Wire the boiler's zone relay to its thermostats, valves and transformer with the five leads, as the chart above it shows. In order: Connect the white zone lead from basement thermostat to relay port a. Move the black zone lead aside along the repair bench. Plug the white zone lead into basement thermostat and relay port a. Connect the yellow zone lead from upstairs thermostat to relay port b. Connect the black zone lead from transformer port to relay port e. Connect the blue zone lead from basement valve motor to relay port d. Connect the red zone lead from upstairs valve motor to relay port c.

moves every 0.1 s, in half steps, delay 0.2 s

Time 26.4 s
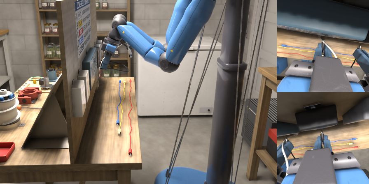C520 R455600643464593499496500600011e544587653 L457601611464593499496500600012e536581571

hold
R501500499
L500500500
hold
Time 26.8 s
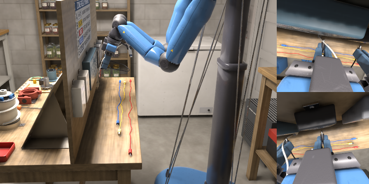C520 R455600644464593499496500600011e544587653 L457600611464593499496500600012e536581571

R504504501 L504506498
R514520503500502500500 L516524498
R524536504500504500500 L527540495
R530544504500504500500 L532548492
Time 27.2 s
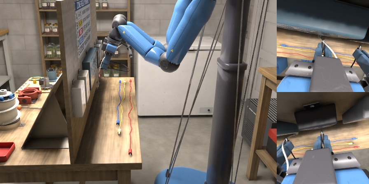C520 R456600644464593499496500600011e544587653 L457601611464593499496500600012e537581571

R534546502500504500500 L537550491
R537544499500506500500 L538548486
R537540496500508500500 L539544482
R539538493500510500500 L542540476500498500500
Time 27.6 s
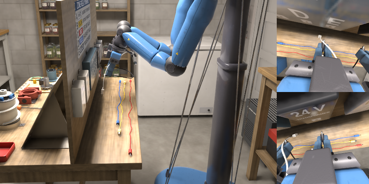C520 R462610644464593500499500600011e554589654 L464611610464593499496500600012e545585566

R542534491500510500500 L542536471
R546532489500510500500 L543534469500496500500
R546530489500510500500 L542532471
R542528488500510500500 L539530471499498499500
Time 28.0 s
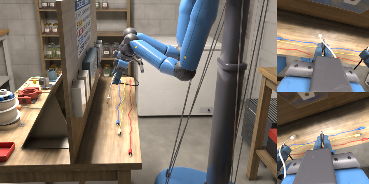C520 R470618643464593502506500600011e565590656 L472620605464593499495500600012e555588559

R534522491500510500500 L532526475499498499500
R518512495 L518514487
hold
L499500501500500500500
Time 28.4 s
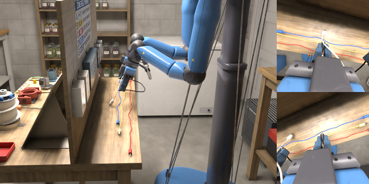C520 R479624641464593505513500599011e575590658 L481627599464593497493500600012e563590553

hold
hold
hold
L501500499
